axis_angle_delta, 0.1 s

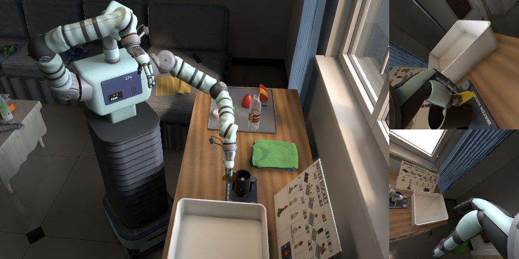R 405 -10 643, 0 0 -100, 100 0 0, 81, tips 13 -10 103, 18 89 104, 3 90 105. L 563 257 132, 0 4 -100, -87 50 2, 0, tips 11 -32 104, 17 -43 104, 4 -46 105. Base. Camera 1364 -400 1242, -66 40 -63, 54 84 -2

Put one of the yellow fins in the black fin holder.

right position: 0.0 0.0 0.0; rotation: -0.15 0.99 -0.02 0.1
left position: -0.3 -0.1 -0.1; rotation: 0.72 -0.51 0.46 2.2; thumb: 0.2 -0.7 -0.2; index: 0.0 0.7 -0.3; middle: 0.0 0.2 -0.1
base: 0.0 0.0 0.0
